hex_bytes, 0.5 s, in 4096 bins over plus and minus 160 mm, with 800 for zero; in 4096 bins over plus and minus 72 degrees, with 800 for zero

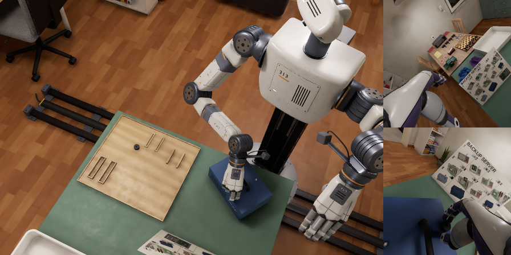R 207 1373 526, -2 100 -5, -17 -5 -98, 28, tips 14 27 125, 24 69 126, 6 69 125, -10 43 56, -22 42 51. L 336 884 285, 0 100 0, 62 0 79, 96, tips 15 12 123, 21 -106 124, 4 -106 125, -13 -107 122, -28 -104 102. Base. Camera 1487, 2 86 51, 100 -3 0

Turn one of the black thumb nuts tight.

7E980A7FB7FD84F205B2780C7EF8018008008008007F77FF8067EE8668087D585D800800800800800800000800800800800800800800800800800800800800800800800800800
